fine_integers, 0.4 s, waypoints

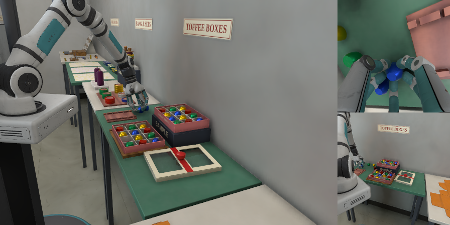R 388 478 25, 30 -5 -95, -66 71 -25, 29, tips 0 -22 147, 21 -7 147, 14 19 147, -13 18 147, -22 -7 147. Base. Camera 631 -783 473, -6 94 -34, 100 8 3
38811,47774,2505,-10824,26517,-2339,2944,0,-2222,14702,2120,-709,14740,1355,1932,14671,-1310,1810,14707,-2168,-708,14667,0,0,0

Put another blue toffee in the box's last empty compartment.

39049,42295,6712,-7576,27809,-2811,1452,0,-1550,14439,1120,-410,14240,852,1130,14281,-748,1088,14342,-1368,-408,14267,17,12,-2
